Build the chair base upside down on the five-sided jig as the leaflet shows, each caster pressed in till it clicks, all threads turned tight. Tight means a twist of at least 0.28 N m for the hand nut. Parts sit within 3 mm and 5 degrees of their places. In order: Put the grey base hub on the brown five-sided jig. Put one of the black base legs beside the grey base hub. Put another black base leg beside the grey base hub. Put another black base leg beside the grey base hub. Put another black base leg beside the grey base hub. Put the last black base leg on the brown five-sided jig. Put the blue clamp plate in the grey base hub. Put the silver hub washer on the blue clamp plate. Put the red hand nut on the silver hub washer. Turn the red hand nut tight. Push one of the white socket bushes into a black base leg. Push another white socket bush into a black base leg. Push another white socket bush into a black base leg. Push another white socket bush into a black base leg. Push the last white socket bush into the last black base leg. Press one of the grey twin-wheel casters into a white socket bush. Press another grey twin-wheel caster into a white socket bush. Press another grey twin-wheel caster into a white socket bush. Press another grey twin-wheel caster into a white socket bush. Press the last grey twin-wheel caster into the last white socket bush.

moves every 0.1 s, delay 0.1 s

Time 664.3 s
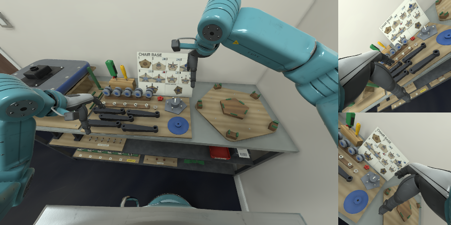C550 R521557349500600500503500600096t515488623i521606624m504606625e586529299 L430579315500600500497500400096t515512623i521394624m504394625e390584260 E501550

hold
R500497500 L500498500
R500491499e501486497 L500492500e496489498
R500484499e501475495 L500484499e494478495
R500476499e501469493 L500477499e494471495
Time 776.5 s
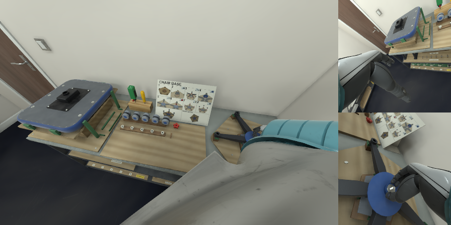C548 R636650335500600500452500587029t516524624i521568625m504568625e611577263 L365588241500600500556500417096t515512623i521394624m504394625e397576161 E466548

Ri500505500m500506500
Rm500499500
Rm500496500
R499495501
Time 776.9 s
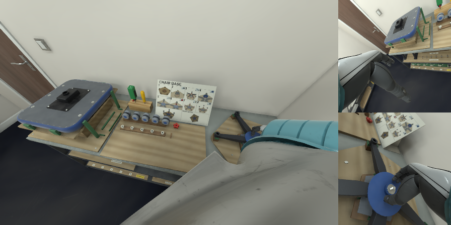C548 R636650335500600500452500587053t516514624i521580625m504584625e611577263 L365588241500600500556500417096t515512623i521394624m504394625e397576161 E466548

R497485501
R487480504500502500500
R469482508500505500500
R453488513500508501500
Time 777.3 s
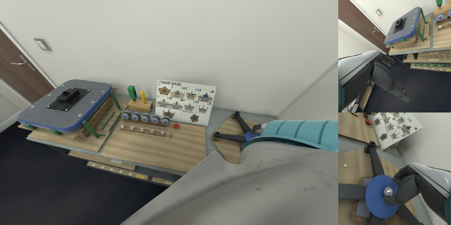C548 R634645336501600500452500588052t516513624i521580625m504581625e612575260 L365588241500600500556500417096t515512623i521394624m504394625e397576161 E466548

R443493516500510501500
R438497518500510500500
R435500519500510500500
R435501519500510501500
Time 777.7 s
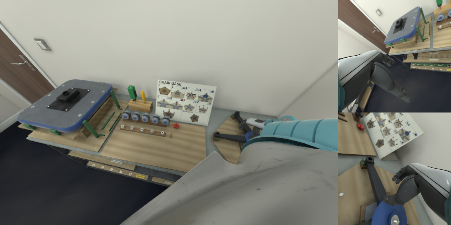C548 R612642342501600499464501593052t516513624i521580625m504580625e611574253 L365588241500600500556500417096t515512623i521394624m504394625e397576161 E466548

R436503519501511501500e479530509
R437504518501511501500e470539511
R437504518500511501500e464540516
R437505519500511500500
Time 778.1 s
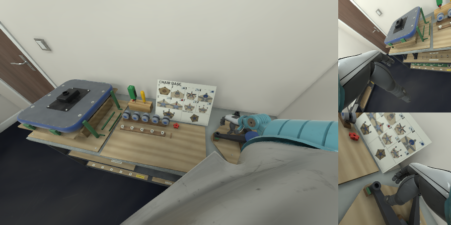C548 R588643349501600500477501597052t516513624i521580625m504580625e603585257 L365588241500600500556500417096t515512623i521394624m504394625e396576161 E466548

R437506519500511500500
R438507518500510500500
R438506518500510500500
R438507518500510500500
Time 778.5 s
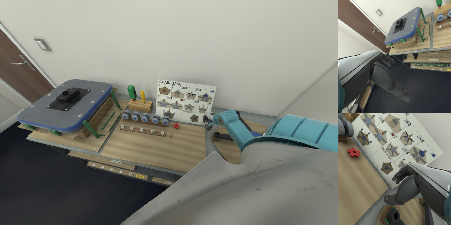C548 R557646358500600499494501600052t516513624i521580625m504580625e584600266 L365588241500600500556500417096t515512623i521394624m504394625e397576161 E466548

R437508518500510500500
R437508518500510500500e449509526
R438508518501510500500e463501533
R446507515501509499500e473496533
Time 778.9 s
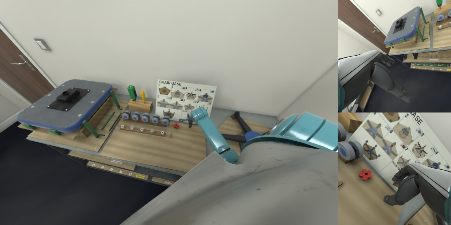C548 R531649366500600499510501600052t516513624i521580625m504580625e561607277 L365588241500600500556500417096t515512623i521394624m504394625e397576161 E466548

R459506512500507500500e479495527
R474504507500504500500e484496516
R489502503
hold
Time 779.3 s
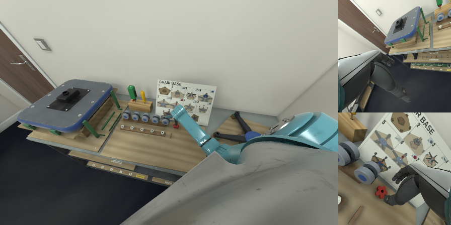C548 R512651371501600499520500598052t516513624i521580625m504580625e552606288 L365588241500600500556500417096t515512623i521394624m504394625e397576161 E466548

hold
hold
R501510500500500501500
R502520500
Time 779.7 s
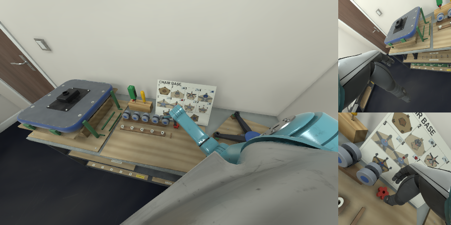C548 R512651371501600499520500598052t516513624i521580625m504580625e551606288 L365588241500600500556500417096t515512623i521394624m504394625e397576161 E466548

R502525499501500501500
R501524500
R500525500
R500524500e500499505
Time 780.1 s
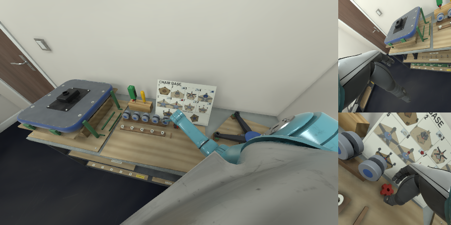C548 R512661371500600500520500598052t516513624i521580625m504580625e551606287 L365588241500600500556500417096t515512623i521394624m504394625e397576161 E466548

R500515500e503498505
R500505500
hold
hold
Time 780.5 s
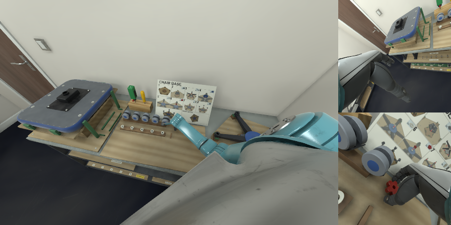C548 R512667371499600500520500598052t516513624i521580625m504580625e551606288 L364588241500600500556500417096t515512623i521394624m504394625e397576161 E466548

R500500500t499503500i500497500m500498500
Rt499509500i500491500m500492500
Rt500512500i500488500m500488500
Rt500511500i500488500m500488500
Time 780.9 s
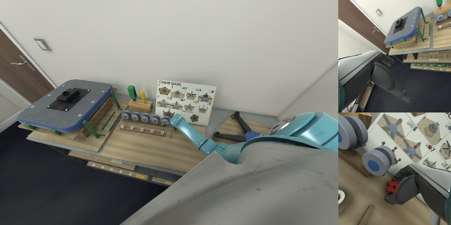C548 R512667371499600500520500598042t515518624i521575626m504576625e551606288 L365588241500600500556500417096t515512623i521394624m504394625e397576161 E466548

Rt500509500i500494500m500494500
Rt500502499i500498499m500500499
Rt501508498i500496498m500499499
Rt501514496i500492497m500497498
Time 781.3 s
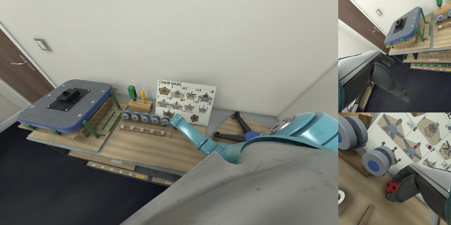C548 R512667371499600500520500598034t515521625i521569626m504571625e551606288 L365588241500600500556500417096t515512623i521394624m504394625e397576161 E466548

Rt501515497i499491498m500496499
Rt500510498i499494499m500495499
R501498500
R505490499
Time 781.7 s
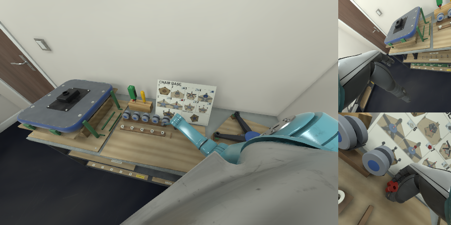C548 R512667371499600500520500598031t515524624i521568625m504571625e551606288 L365588241500600500556500417096t515512623i521394624m504394625e397576161 E466548

R512481497
R528476492
R545475488
R556477484t500510498i500493498
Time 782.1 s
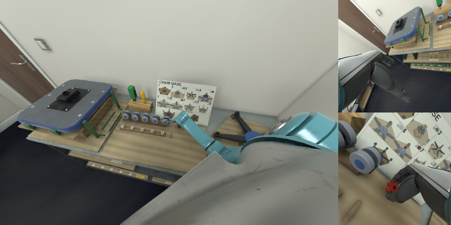C548 R521659369499600501520500598031t515524624i521568625m504571625e557606286 L365588241500600500556500417096t515512623i521394624m504394625e397576161 E466548

R560480483t500511497i500492498m501494498
R561483483t500513497i499491498m501493498
R562485483t501514497
R562487482i499492498
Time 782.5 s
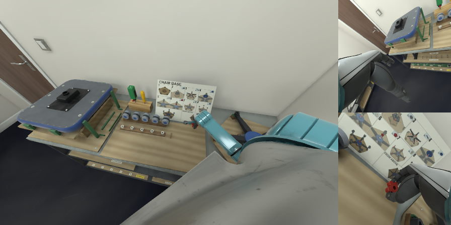C548 R546651361499600501520500598030t515523624i521567625m504571625e578603276 L365588241500600500556500417096t515512623i521394624m504394625e397576161 E466548

R563488482
R563489482e543470475
R563489483e539467475
R563490483e532467475
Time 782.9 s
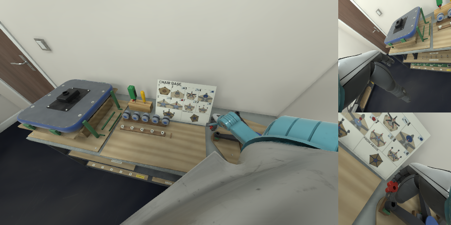C548 R573646354499600501520500598030t515523624i521567625m504571625e597592264 L365588241500600500556500417096t515512623i521394624m504394625e397576161 E466548

R563491482500500500500
R563493482
R563494482e517471480
R564495482e506485480
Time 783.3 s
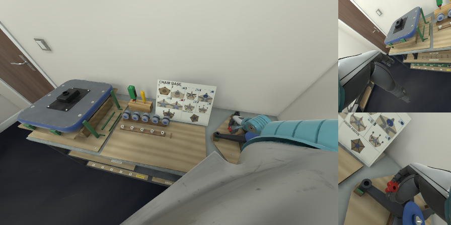C548 R599642346499600501519500598030t515523624i521567625m504571625e609578254 L365588241500600500556500417096t515512623i521394624m504394625e397576161 E466548

R564496482e498497481
R562498482e493506487
R558500483e494506494
R545505486e499502500
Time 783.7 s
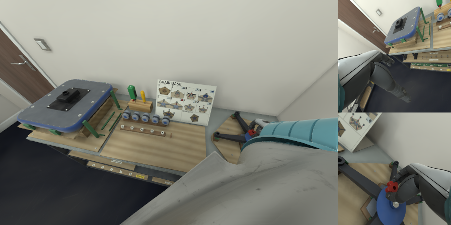C548 R626640339498600501520500598030t515523624i521567625m504571625e610574246 L365588241500600500556500417096t515512623i521394624m504394625e397576161 E466548

R531508491e502499504
R516506496
hold
hold
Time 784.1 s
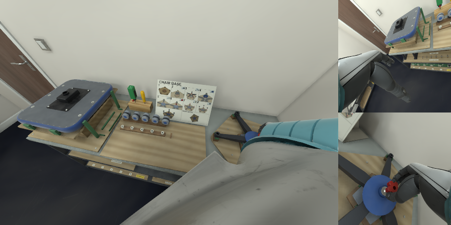C548 R638643335499600501520500598030t515523624i521567625m504571625e610574247 L365588241500600500556500417096t515512623i521394624m504394625e397576161 E466548

hold
hold
R498502500499499501500
R496504501
R497504502499500501500
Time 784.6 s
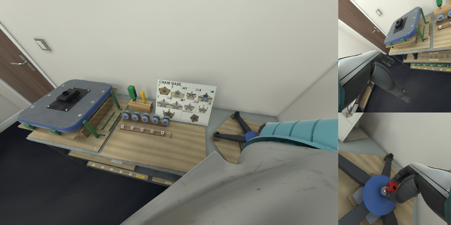C548 R637643335498600500519500598030t515523624i521567625m504571625e610574247 L365588241500600500556500417096t515512623i521394624m504394625e397576161 E466548

R499505501
R500508500
R500510500500502500500
R500508500500511500500
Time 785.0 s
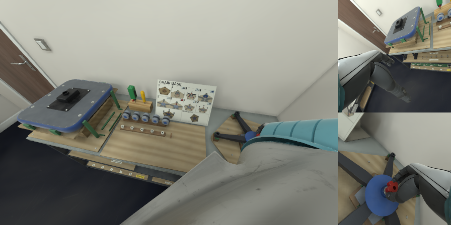C548 R636646336497600499519501598030t515523624i521567625m504571625e610575249 L365588241500600500556500417096t515512623i521394624m504394625e397576161 E466548

R499505499500521500500
R499501499500529500500
R500500499500535500500
R500500499500539500500
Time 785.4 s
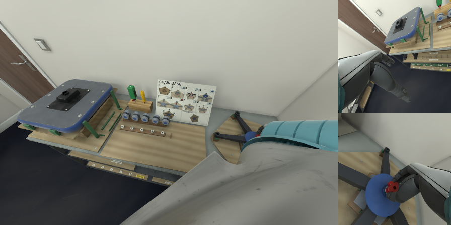C548 R636648336498600500538501592030t514524624i521567625m504571625e604582248 L364588241500600500556500417096t515512623i521394624m504394625e396576161 E466548

R500500499500541500500
R500500499500542500500
R500500499499543500500
R500500499499543500500
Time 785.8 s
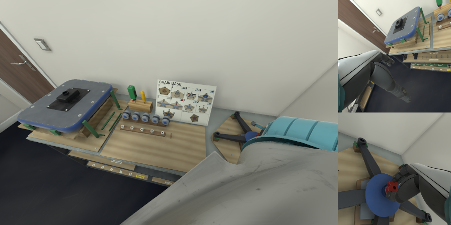C548 R637648336498600502586501552030t514524624i521567625m504571625e591595254 L365588241500600500556500417096t515512623i521394624m504394625e397576161 E466548

R500500499500542500500
R499500499500540500500
R499500499500538500500e488503538
R499500499500534500500
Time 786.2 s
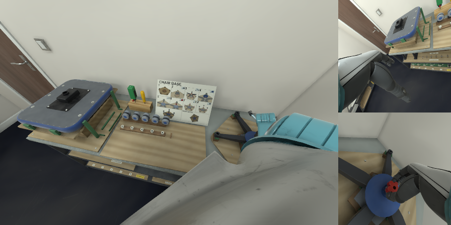C548 R637648336499600503600501495030t515524624i521568625m504571625e582602269 L365588241500600500556500417096t515512623i521394624m504394625e397576161 E466548

R499500499499528500500
R499500499499517500500
hold
Rm501492497
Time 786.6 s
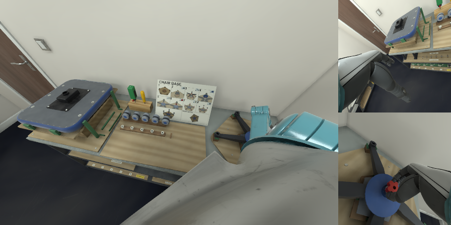C548 R637648336501600502591500458030t515524624i521568625m504571625e579601281 L364588241500600500556500417096t515512623i521394624m504394625e397576161 E466548

hold
Rt500510498i499494499m500494498
Rt500503500i500498500m500498500
Rt500499500i500501500m500501500
Rt500499500i500501500m500501500
Rt500498500i500502500m500502500
Rt500498500i500502500m500502500
Rt500494500i500507500m500505500
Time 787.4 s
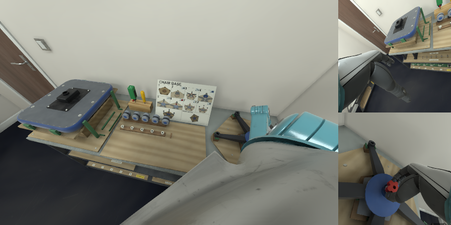C548 R637648336501600502590500456035t516522624i522571625m504574625e579601281 L365588241500600500556500417096t515512623i521394624m504394625e397576161 E466548

Rt500490500i499512500m500509500
R500500500i499511499m500506500
Ri499505500
hold
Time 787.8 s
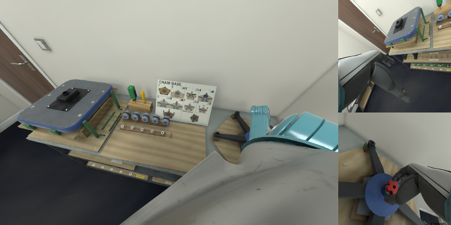C548 R637648336501600502590500456053t515513624i521582625m504581625e579601281 L365588241500600500556500417096t515512623i521394624m504394625e397576161 E466548

hold
R501499500
R506498498499500500500
R512497496498500501500
R517498502498497501500
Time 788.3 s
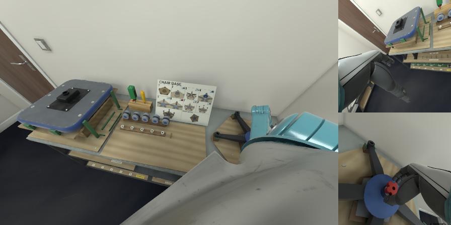C548 R639647335500600501590500456054t515512624i521582626m504581625e580601281 L365588241500600500556500417096t515512623i521394624m504394625e397576161 E466548

R520500509499493500500
R522500506500492499500t501503500
R523500498500492499500t501506500
R518500488500491500500t500508500
